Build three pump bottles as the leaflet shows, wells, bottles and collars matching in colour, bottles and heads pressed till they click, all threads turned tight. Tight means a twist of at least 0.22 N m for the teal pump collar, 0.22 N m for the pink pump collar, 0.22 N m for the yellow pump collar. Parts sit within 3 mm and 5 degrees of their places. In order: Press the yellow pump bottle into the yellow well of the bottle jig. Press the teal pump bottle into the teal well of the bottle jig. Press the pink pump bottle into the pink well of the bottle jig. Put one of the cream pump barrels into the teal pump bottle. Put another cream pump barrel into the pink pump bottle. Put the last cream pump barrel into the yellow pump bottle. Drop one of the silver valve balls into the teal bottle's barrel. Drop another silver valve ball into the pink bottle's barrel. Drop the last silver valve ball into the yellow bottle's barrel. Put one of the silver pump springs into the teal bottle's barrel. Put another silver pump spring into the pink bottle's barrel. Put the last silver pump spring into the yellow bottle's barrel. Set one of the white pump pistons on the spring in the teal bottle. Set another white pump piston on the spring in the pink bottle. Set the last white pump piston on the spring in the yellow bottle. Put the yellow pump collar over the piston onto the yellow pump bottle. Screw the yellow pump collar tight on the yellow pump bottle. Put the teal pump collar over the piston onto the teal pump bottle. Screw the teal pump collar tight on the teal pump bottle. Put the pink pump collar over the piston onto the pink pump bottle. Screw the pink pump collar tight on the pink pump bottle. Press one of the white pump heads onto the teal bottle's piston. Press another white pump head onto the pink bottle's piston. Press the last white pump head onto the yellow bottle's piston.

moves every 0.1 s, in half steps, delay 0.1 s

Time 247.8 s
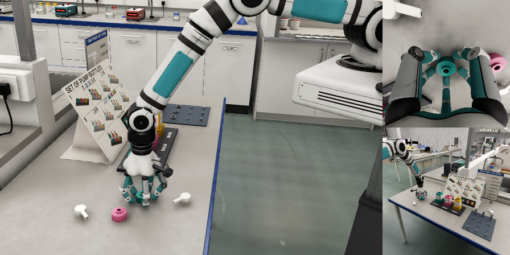C525 R466656463500600500400500503051t500468646i532490646m520527646r480527646l468490646e531514472

Rt500505500i496501500m497496500r503496500l505501500
Rt500500501i495502500r500501500
Rt500504498i495502497m496496497r503496497l506502497
Rt500509496i488504494m492489494r508489494l513504494
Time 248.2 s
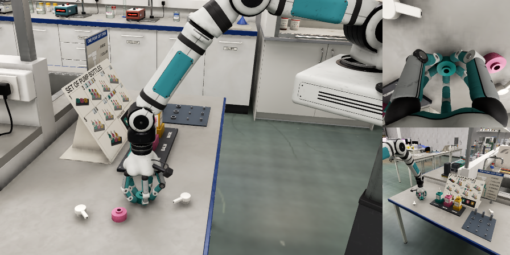C525 R466656463500600500400500503039t500473647i526492647m516522647r484522647l474492647e531514472

Rt500513493i483506490m489484490r512484491l519506490
Rm489485491
Ri484505492r510486492
hold
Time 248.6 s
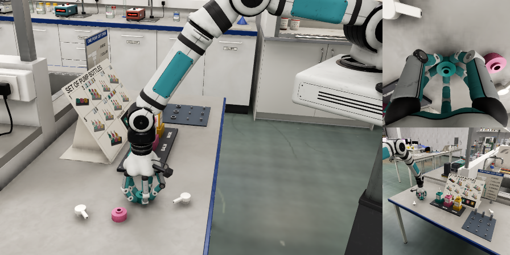C525 R466656463500600500400500503035t500475646i524492646m515521646r485521646l475492646e531514472

hold
R502470505500480500500
R502442513500458500500
R498428524500440500500
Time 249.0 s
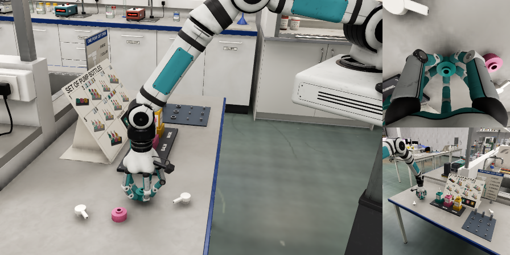C525 R466652464500600500400500492035t500475646i524492646m515521646r485521646l475492646e531512472

R497430535500430500500
R495432543500426500500
R495434547501424498500
R496436550501424498500
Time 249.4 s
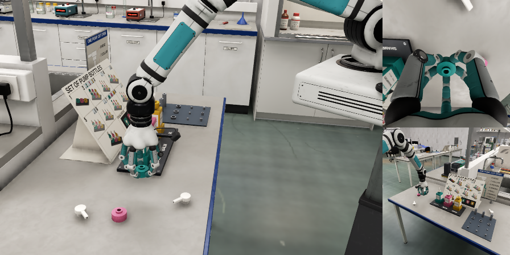C525 R465639470500600499414499448035t500475646i524492646m515521646r485521646l475492646e534500476

R496436550500424500500
R495438552500424500500
R494438554500424500500
R493440555502424501500
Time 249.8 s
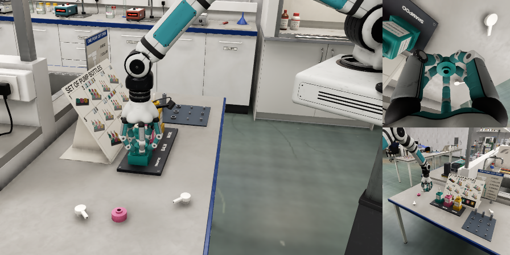C525 R463625482500600499457500410035t500475646i524492646m515521646r485521646l475492646e538492483

R496440554502424501500
R496440554501424498500
R493440555500426500500
R492444557500426500500m489486492r509485492
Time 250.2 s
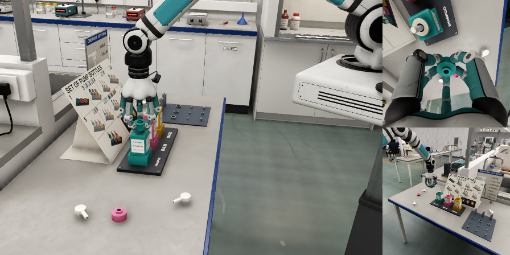C525 R461612494500600500515500401035t500475646i524492646m515521646r485521646l475492646e541485488

R494444558500424500500
R495448561500424500500
R495454561500426500500
R496480554500432500500
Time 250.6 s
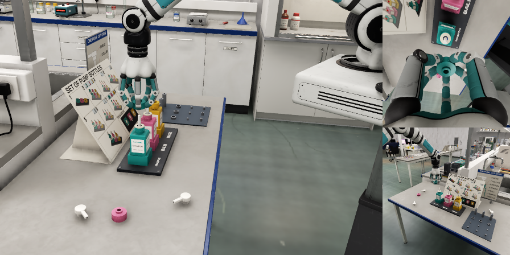C525 R459599509500600500571500430035t500475646i524492646m515521646r484521646l475492646e544482494

R496504541502444501500
R499508522502468501500
hold
R504498500500498500500
